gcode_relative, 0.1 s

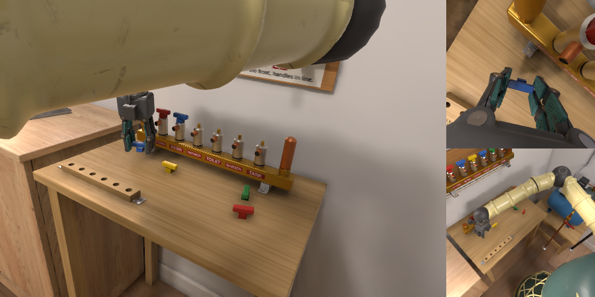R 638 256 817, 10 7 -99, 62 -78 0, 45. Camera 283 -379 1131, 68 61 -40, 70 -71 9

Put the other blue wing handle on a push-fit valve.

G91 G1 X11.6 Y-17.4 Z17.1 A0.2 B-0.1 C-2.0 S36.0
